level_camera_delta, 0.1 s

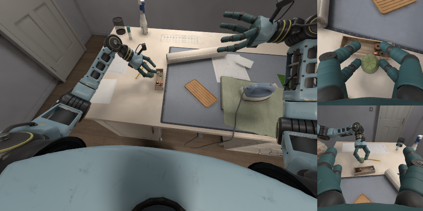R 232 213 402, -95 15 29, 27 -11 96, 112, tips 19 -66 131, 19 66 131, -19 66 131, -19 -66 131. L -37 438 446, 73 69 2, 10 -9 -99, 31, tips 19 24 132, 19 -24 131, -19 -24 131, -19 24 131. Camera 535, 0 89 46, 100 0 0

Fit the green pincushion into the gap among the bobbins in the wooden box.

R500500500 L532503512500499500501t500500500i500499500m500505499r500495499
